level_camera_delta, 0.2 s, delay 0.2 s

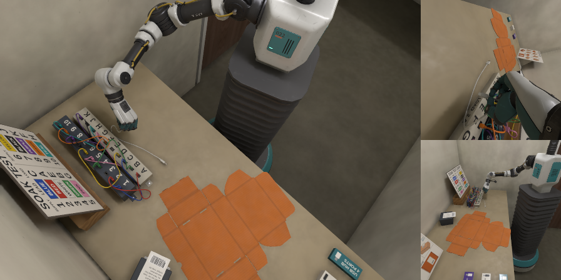R -228 1120 529, -26 91 -32, 83 4 -55, 0, tips 18 38 106, 19 52 108, 6 45 64, -10 42 57, -22 41 52. Base. Camera 2041, 10 91 40, 99 -11 0

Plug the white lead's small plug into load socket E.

R463495452470510523501t500507496i501494496m500500499r500500500l500500499 B500500500
